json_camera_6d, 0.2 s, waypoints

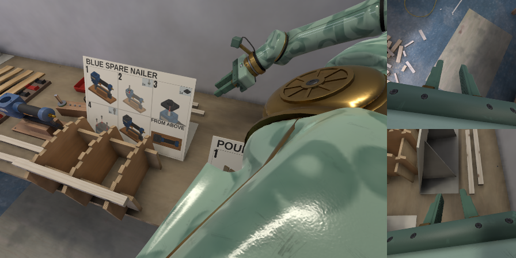R 85 -135 616, -68 38 63, 13 -78 62, 33. L -481 526 280, -58 50 64, 0 -79 62, 33. Base. Head -54 52. Camera 609, 0 -62 -78
{"right": {"position": [0.085, -0.135, 0.616], "rotation": [-0.721, -0.504, -0.476, 0.135, -0.776, 0.617], "gripper": 0.033}, "left": {"position": [-0.481, 0.526, 0.280], "rotation": [-0.816, -0.358, -0.454, 0.002, -0.787, 0.617], "gripper": 0.033}, "base": [0.000, 0.000, 0.000], "head": [-0.951, 0.901]}

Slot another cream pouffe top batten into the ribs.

{"right": {"position": [0.072, -0.137, 0.645], "rotation": [-0.694, -0.516, -0.501, 0.134, -0.777, 0.614], "gripper": 0.033}, "left": {"position": [-0.480, 0.526, 0.280], "rotation": [-0.816, -0.358, -0.454, 0.002, -0.787, 0.617], "gripper": 0.033}, "base": [0.000, 0.000, 0.001], "head": [-0.951, 0.901]}
